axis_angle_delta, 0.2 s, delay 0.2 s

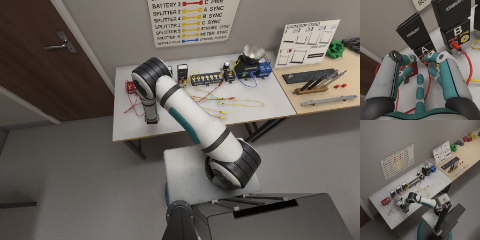R 654 266 854, 97 -1 -23, -23 -9 -97, 42, tips 0 -27 147, 26 -8 147, 16 22 146, -19 27 147, -25 -8 147. Base. Camera 4 179 1659, 44 -8 -90, -17 -99 0

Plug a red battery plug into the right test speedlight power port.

position: -0.1 0.0 0.3; rotation: -0.07 0.15 0.99 1.3; gripper: 3.1; thumb: 0.0 0.3 0.0; index: -0.3 0.1 0.0; middle: -0.3 -0.4 0.0; ring: 0.5 -0.7 -0.1; little: 0.3 0.1 -0.1
base: 0.0 0.0 0.0
